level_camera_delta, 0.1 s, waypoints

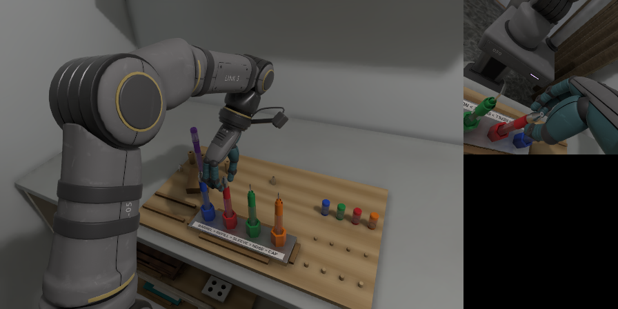R -50 396 451, 0 100 1, -75 0 -66, 19, tips 12 24 105, 20 55 106, 6 55 105. Base. Camera 1354, -5 59 81, 100 9 0

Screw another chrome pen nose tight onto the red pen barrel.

R501500500500502500490t500505500i500493499m500495500 B500501500
